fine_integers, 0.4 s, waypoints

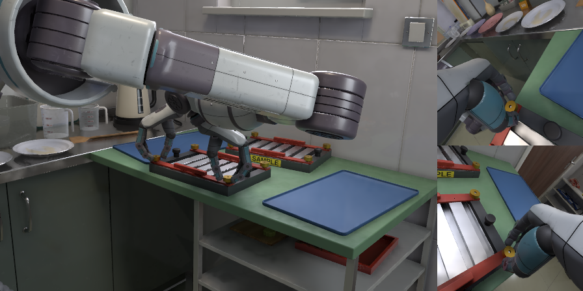R 564 -121 58, 0 0 -100, 67 -75 0, 23, tips 20 35 153, 30 80 155, 5 76 153. L 536 161 59, 0 0 -100, 85 -53 0, 23, tips 22 -36 153, 31 -80 154, 5 -78 153. Base. Camera -315 -945 477, 69 67 -27, 71 -71 2
56369,-12058,5766,-29331,-11170,-19,2259,2021,3522,15301,3022,8043,15517,528,7600,15349,53615,16106,5861,-27445,-15288,-48,2259,2194,-3578,15257,3079,-7990,15435,538,-7764,15315,0,0,0

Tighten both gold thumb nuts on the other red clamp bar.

56238,-12116,5752,-26526,-16765,-13,3551,2127,2986,15303,3024,8600,15464,529,8580,15400,53523,16206,5832,-19446,-24710,-30,3598,2196,-3059,15294,2948,-8607,15469,537,-8490,15419,-6,2,3
